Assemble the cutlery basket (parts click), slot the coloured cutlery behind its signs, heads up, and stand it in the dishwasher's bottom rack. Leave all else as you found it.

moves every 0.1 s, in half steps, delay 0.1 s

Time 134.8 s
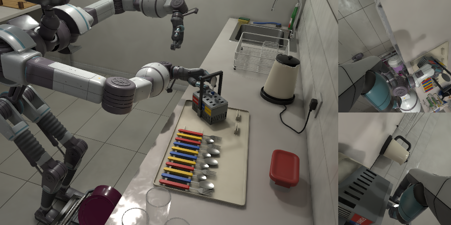C534 R557663556551499414585485550007t520539653i524577655m509555580e461644488 L518639627483500401500400500028t522466653i530418655m506417654e425624733

R483456499525480524500m500499509e484480445
R485452493523478523500t501498500m500499509e481478440
R485454493520476523500m500500506e478478437
R485452493519474522500e474474435
R485454493517472523500m500500502
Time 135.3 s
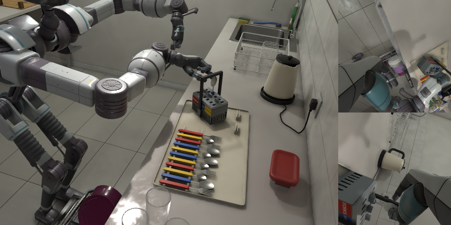C534 R553653556563527428577491563011t521536653i523580655m509554591e457639475 L518639627483500401500400500028t522466653i530418655m506417654e425624733

R486456492516470522500
R489460491513468523500
R491464488510466520500
R494466488508464519500
R494470488508464516500e466470446
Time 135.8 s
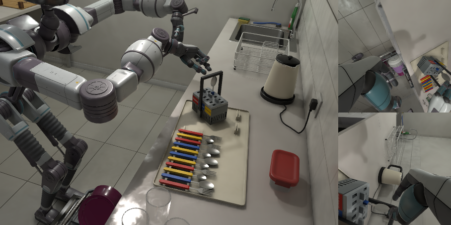C534 R550644555573548451557496582010t521536653i523580655m509554592e449632460 L518639627483500401500400500028t522466653i530418655m506417654e425624733

R495474486506464515500
R498478483502462514500
R501480483502460514500
R502482481501460511500
R503484480501462511500
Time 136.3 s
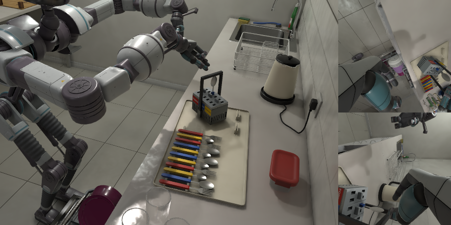C534 R549638553578559479527499596011t521536653i523580655m509554592e441625447 L518639627483500401500400500028t522466653i530418655m506417654e425624733

R507488478500462510500
R510488477501460508500
R510492477500460507500
R511494476497460508500
R512496474497460508500
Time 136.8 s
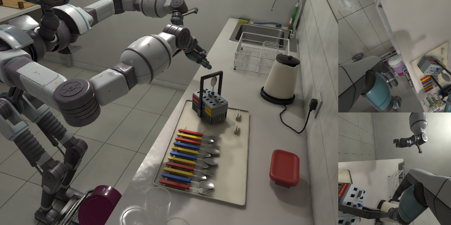C534 R550635549576564506492500600011t521536653i523580655m509554592e437624443 L518639627483500401500400500028t522466653i530418655m506417654e425624733

R513496477498460506500
R513498477498460506500e522518527
R513498477496462505500
R510500480495470504500
R508502486495478504500
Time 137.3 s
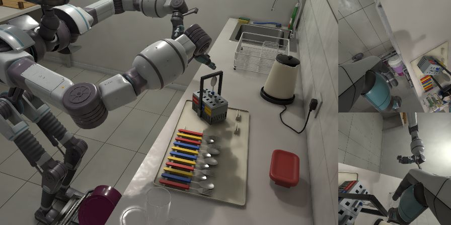C534 R552633544567568531458501591011t521536653i523580655m509554592e441630448 L518639627483500401500400500028t522466653i530418655m506417654e425624733

R505502494498488503500
hold
hold
hold
R504508498
R507516498499500502500
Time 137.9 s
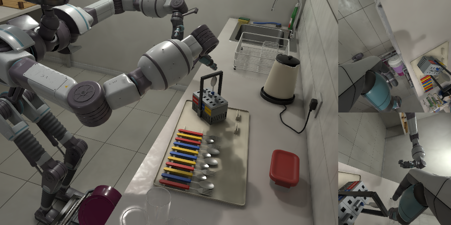C534 R553634543563570534451501587011t521536653i523580655m509554592e444630451 L518639627483500401500400500028t522466653i530418655m506417654e425624733

R510528497499500504500
R511532496
R510536497
R504534501e498512499
R502528501
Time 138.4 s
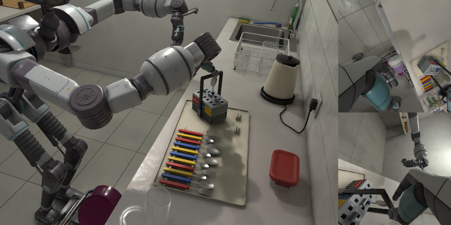C534 R555641542562571534451500587011t521536653i523580655m509554592e445634453 L518639627483500401500400500028t522466653i530418655m506417654e425624733

R500516500
R500510500
hold
Rt500501501i500497500
Rt500504501i500494500
Ri500494500
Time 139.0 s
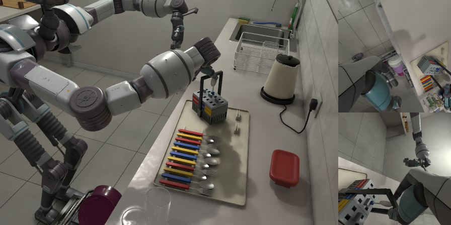C534 R555645542562571534451501587010t521536653i523580655m509554592e444635452 L518639627483500401500400500028t522466653i530418655m506417654e425624733

Rt500506500i501493500
Rt500507500i501493500
Rt500506499i500499499
Ri501494498
Rt501511496i502487495m500500498
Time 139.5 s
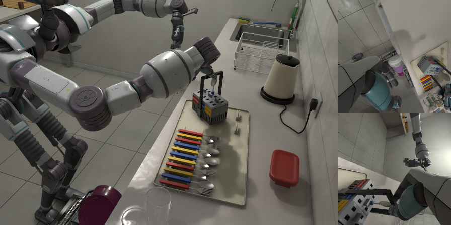C534 R555645542562571534451501587001t521542654i524573656m509554592e444635452 L518639627483500401500400500028t522466653i530418655m506417654e425624733

Rt502517494i504479493m500499496
Rt502520493i504477492
Rt502519493m500500496
Rm500500496
Rm500500496
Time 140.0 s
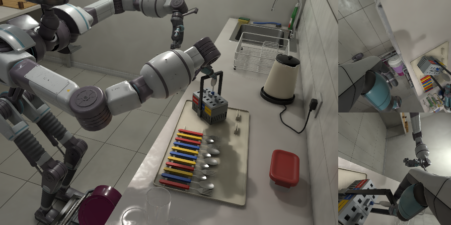C534 R555645542562571534451500587000t522544653i524572655m509553588e444636452 L518639627483500401500400500028t522466653i530418655m506417654e425624733

Rm500500496
hold
R500498500m500500496
R501490498499498502500
R501482498499494502500
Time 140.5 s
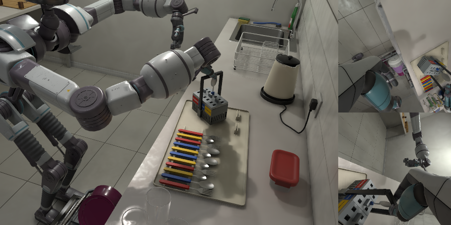C534 R555645542562571534451500587000t522543653i524572655m509554583e444636452 L518639627483500401500400500028t522466653i530418655m506417654e425624733

R505482496496484505500m500501498
R509488495494474508500
R510490497493474510500
R507494498492480507500m500501499
hold
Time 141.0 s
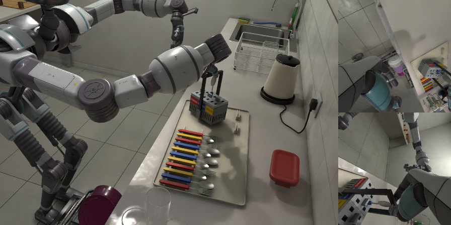C534 R556642542552575541438500578000t522543653i524571655m509555579e450631461 L518639627483500401500400500028t522466653i530418655m506417654e425624733

hold
R497496498500500500500
R498496499
hold
hold
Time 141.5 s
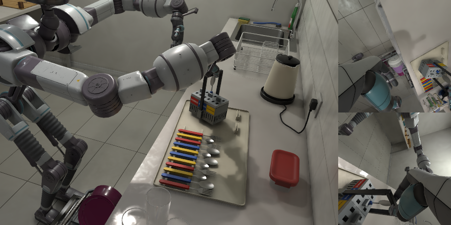C534 R556642541549577542435500576000t522543653i524571655m509555579e452630464 L518639627483500401500400500028t522466653i530418655m506417654e425624733

hold
hold
hold
hold
hold
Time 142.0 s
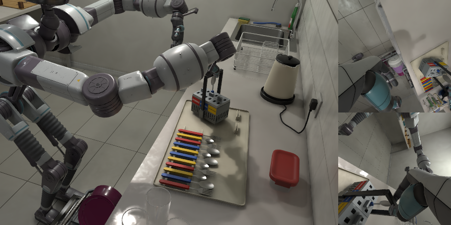C534 R556642541549577542435500576000t522543653i524571655m509555579e452630464 L518639627483500401500400500028t522466653i530418655m506417654e425624733

hold
hold
hold
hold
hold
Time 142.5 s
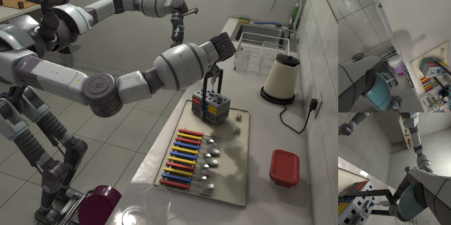C534 R557642541549577542435500576000t522543653i524571655m509555579e452630464 L518639627483500401500400500028t522466653i530418655m506417654e425624733

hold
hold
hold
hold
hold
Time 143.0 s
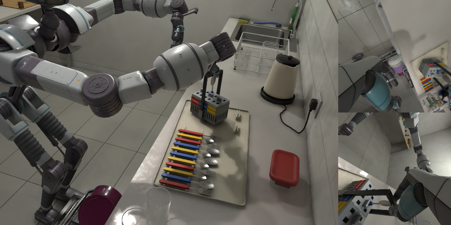C534 R556642541549577542435500576000t522543653i524571655m509555579e452630464 L518639627483500401500400500028t522466653i530418655m506417654e425624733

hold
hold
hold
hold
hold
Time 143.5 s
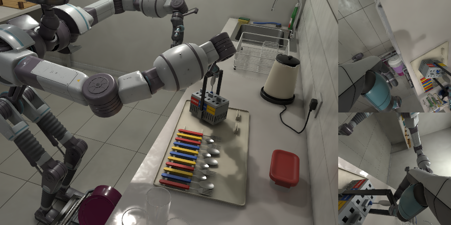C534 R556642541549577542435500576000t522543653i524571655m509555579e452630464 L518639627483500401500400500028t522466653i530418655m506417654e425624733

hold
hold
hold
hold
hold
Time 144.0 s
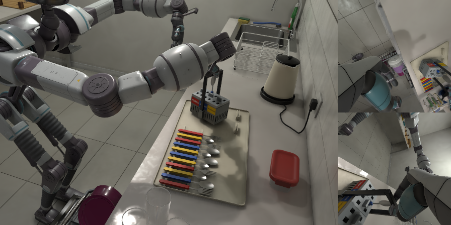C534 R557642541549577542435500576000t522543653i524571655m509555579e452630464 L518639627483500401500400500028t522466653i530418655m506417654e425624733

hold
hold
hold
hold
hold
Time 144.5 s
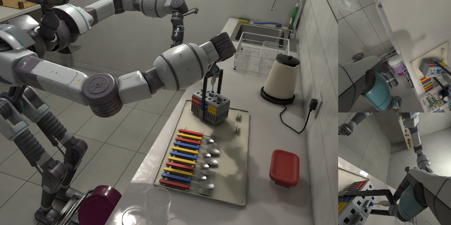C534 R557642541549577542435500576000t522543653i524571655m509555579e452630464 L518639627483500401500400500028t522466653i530418655m506417654e425624733

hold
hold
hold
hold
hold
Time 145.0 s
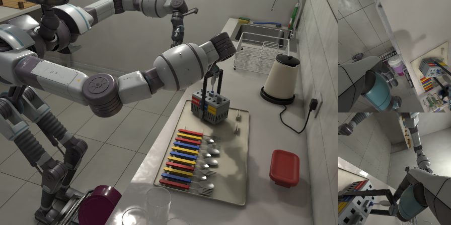C534 R557642541549577542435500576000t522543653i524571655m509555579e452630464 L518639627483500401500400500028t522466653i530418655m506417654e425624733

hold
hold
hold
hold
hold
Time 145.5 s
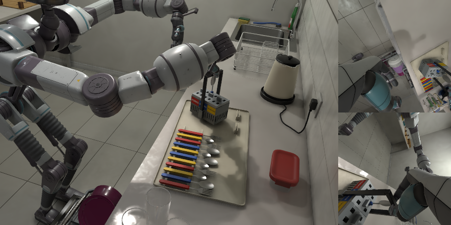C534 R556642541549577542435500576000t522543653i524571655m509555579e452630464 L518639627483500401500400500028t522466653i530418655m506417654e425624733

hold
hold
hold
R492506507t502518494i503481493
R487514513500502500500t502516495i503483494e494508488
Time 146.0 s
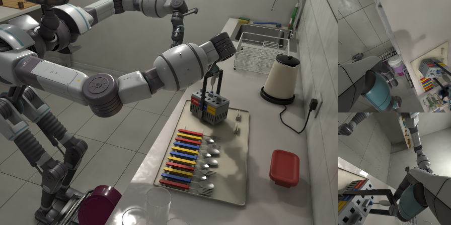C534 R556642541549577542435500576000t522543653i524571655m509555579e452630464 L518639627483500401500400500028t522466653i530418655m506417654e425624733

R495518506t502514496i502485495e495508491
R505512494t501510497i501489496e498506499
R506508492t500504499i500496499e502500501
Rt499500500i501500500
Rt500499500i501500500
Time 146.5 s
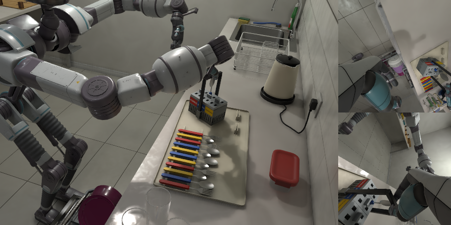C534 R556645542549577542435500576001t522543653i524572655m509555579e451631463 L518639627483500401500400500028t522466653i530418655m506417654e425624733

R502504497t500499500i500499500
Rt501498500i500499499
Rt500496500i499501499
Rt500493500i499506498m500499503
Ri499507498m500500505
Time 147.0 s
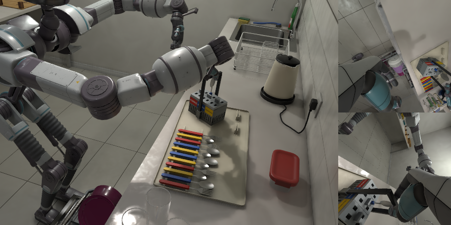C534 R556646542549577541435500576005t522540653i524576656m509555579e451631463 L518639627483500401500400500028t522466653i530418655m506417654e425624733

Rt500497500i499506498m500497507
R500496500i500502500m500499508
R500484500i500499501m500500506
R498472499m499501505
R490460487499506504500
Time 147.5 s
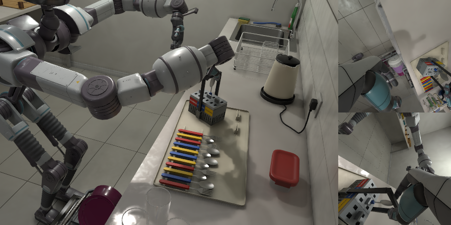C534 R556645542549577541435500576012t521535653i523583654m509553588e451631463 L518639627483500401500400500028t522466653i530418655m506417654e425624733

R479458469498512509500t500502500m500500504
R465466440499522514500t500505500i500496500e466482443
R454484419498528519500i500495500e452488425
R453504403497532523500e443500420
R461522400499532524500t500502499i500497499m500500499e446506429
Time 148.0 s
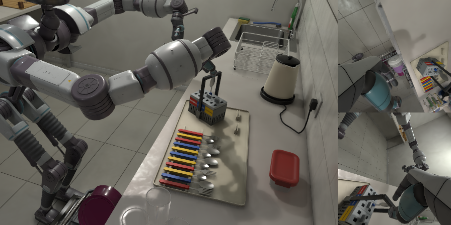C534 R549636531547582533447496585007t521539653i523578655m509554593e445626453 L518639627483500401500400500028t522466653i530418655m506417654e425624733

R471540400499528522500t500506498i501494498m500500497e446514436
R476548403497526520500t500499500i500499500m499500500e451516445
R480554404497526520500t500502500i500498500m499500500e454516452
R482556405498526519500t501504499i501496499m500500497e456516456
R483556404498526519500t501507498i501493498e459516461
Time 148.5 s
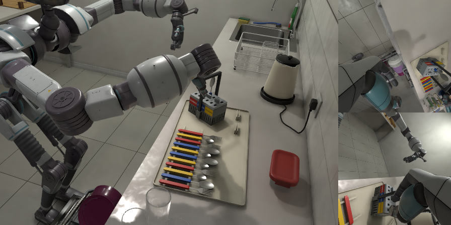C534 R541647504537591520473490596002t521542653i524574654m508554592e431629436 L518639627483500401500400500028t522466653i530418655m506417654e425624733

R482556403498526519500t500497501i500503501m500500502e458514463
R482556403498526519500t499495502m500500503e458512465
R480552401498526519500i499506502e457510467
R477550402497526520500m500501501e464510472
R476550400497528520500e464506472
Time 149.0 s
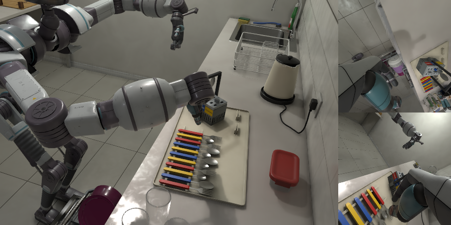C534 R535661478525596511498489599003t521541653i524575655m509554592e420633426 L518639627483500401500400500028t522466653i530418655m506417654e425624733

R478548400495528519500e465504476
R480550399495528519500e470504480
R480552401497526520500e478506486
R482554405498526519500e480506487
R485546421496522515500
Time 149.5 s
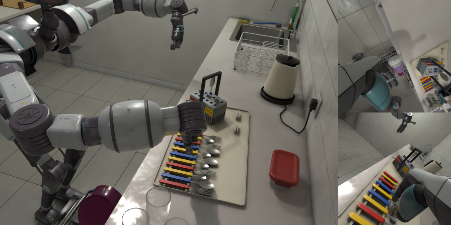C534 R528675451509600504525493597004t521541653i524576655m508555593e411635421 L518639627483500401500400500028t522466653i530418655m506417654e425624733

R491534440497516510500
R496518469498508506500
hold
hold
hold
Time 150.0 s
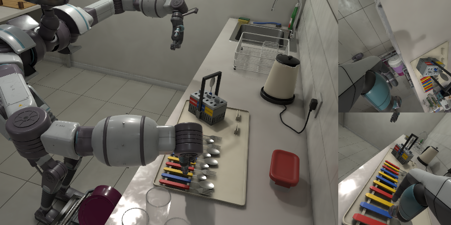C534 R525683438501600503537497593004t521541653i524576655m508555593e409636420 L518639627483500401500400500028t522466653i530418655m506417654e425624733

R497516490
R496532482
R496542482
R499538489
R499530494
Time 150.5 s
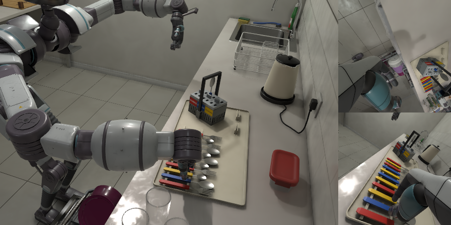C534 R525688436501600503537497593004t521541653i524576655m508555593e409639419 L518639627483500401500400500028t522466653i530418655m506417654e425624733

R500522500
R500514500
R500512500
R500508500
R500504500500498500500
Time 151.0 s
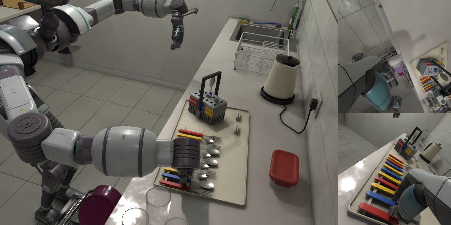C534 R525694435501600502536497593004t521541653i524576655m508555593e409642420 L518639627483500401500400500028t522466653i530418655m506417654e425624733

hold
R500504500500500500500t500503500i500498500
Rt500506500i500495500
hold
Rt500507500i501494500
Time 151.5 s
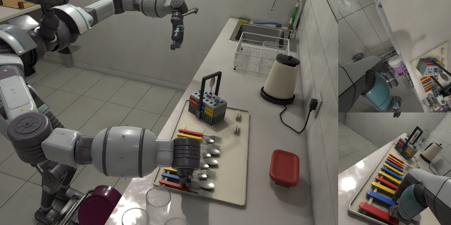C534 R525694435501600502536498593002t521542654i524574655m508555593e409642420 L518639627483500401500400500028t522466653i530418655m506417654e425624733

R502504501t501505498i501496498
Rt501508497i501493497m500500497
Rt501512495i501491496m500499496
Rt501512496
Rt501511497m500500496
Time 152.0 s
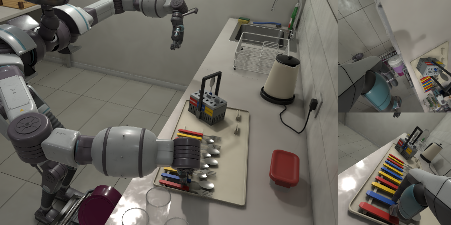C534 R525694435501600502536498593000t521543654i524572655m508555591e409642420 L518639627483500401500400500028t522466653i530418655m506417654e425624733

Rm500500496
Rm500500496
R500500500t501510497i501492498m500500496
R500486500t501509497i501493498m500500496e497484498
R501470506500500497500t501509498m500500496e496482495
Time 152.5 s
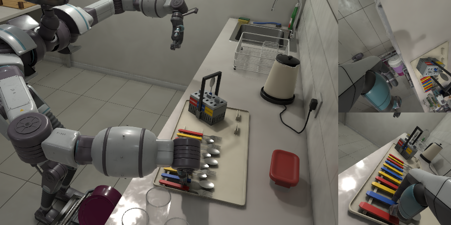C534 R525694435501600502536498593000t521544653i524572655m509554585e409642420 L518639627483500401500400500028t522466653i530418655m506417654e425624733

R500454533495504491500t501507498i501493498m500500496e479480484
R497450563489506484500m500501497e461480475
R497450589485508476500e449480471
R498454604483510469500i501494498e452484473
R501458610483512467500e459482478
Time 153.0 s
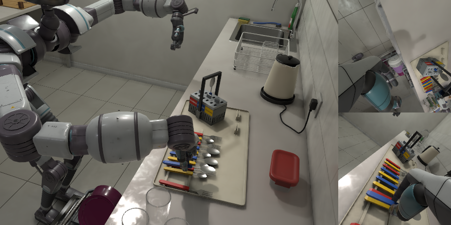C534 R525683446511599495539501592000t521544653i524572655m509555579e402637415 L518639627483500401500400500028t522466653i530418655m506417654e425624733

R503462608483512467500e471480485
R504464606483510467500e482482491
R505466605481510465500t501506498m500500501e498482499
R505468605481512465500e508482503
R505468605483512467500e526486512
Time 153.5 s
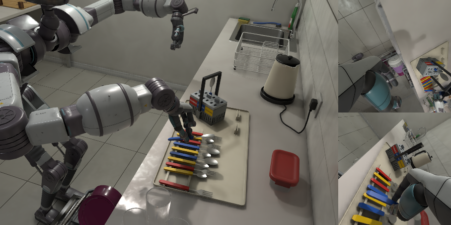C534 R528673473538589475550503587000t521544653i524573655m509555579e397631413 L518639627483500401500400500028t522466653i530418655m506417654e425624733

R504466606483510467500e538492519
R504468609480510467500
R506462610480510467500
R503466611482510468500
R503464611482510468500e581508555
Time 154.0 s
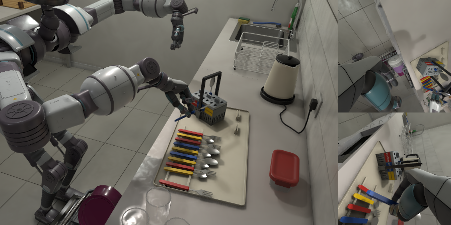C534 R530663500558569456559502581000t521544653i524573655m509555580e408630419 L518639627483500401500400500028t522466653i530418655m506417654e425624733

R504464609482512468500e588504566
R507466609480512467500e594506578
R511470604480512467500e592508584
R516478593480512467500e587508590
R522482580478512466500e577506587
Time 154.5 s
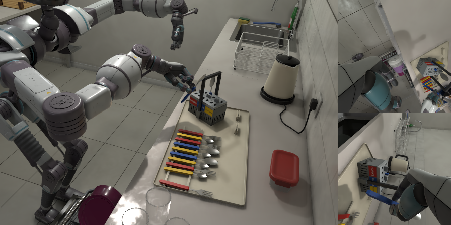C534 R532653528568542440567496574000t521544653i524573655m509555580e431632436 L518639627483500401500400500028t522466653i530418655m506417654e425624733

R528494565477512467500e565510580
R537500551480512467500e554514574
R543510536480512467500e544518567
R546516523479512469500e536520558
R540516510482510474500e526516545
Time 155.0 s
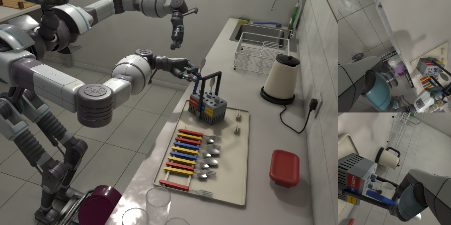C534 R541649543569510428572488568000t521544653i524573655m509555580e448635457 L518639627483500401500400500028t522466653i530418655m506417654e425624733

R531512506487506480500
R516506502493502490500
hold
R500500497498500499500
hold
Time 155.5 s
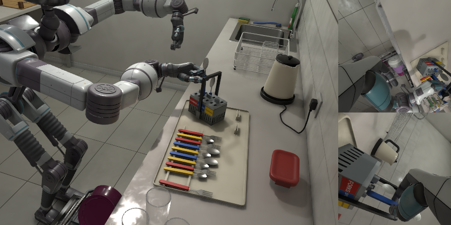C534 R547651545565492425574483565000t521544653i524573655m509555580e452638464 L518639627483500401500400500028t522466653i530418655m506417654e425624733

hold
hold
hold
R501508498
R501518498500498500500
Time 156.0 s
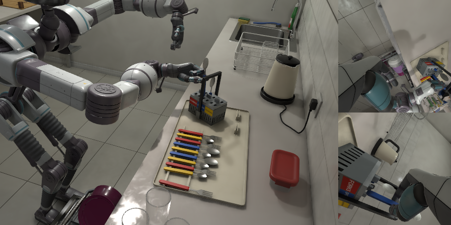C534 R547651545565492425574484565000t521544653i524573655m509555580e452638464 L518639627483500401500400500028t522466653i530418655m506417654e425624733

R501528498
R504536498e499516502
R507546498500500503500e501518506
R506550499e499524504
R503544500502500504500e499522504
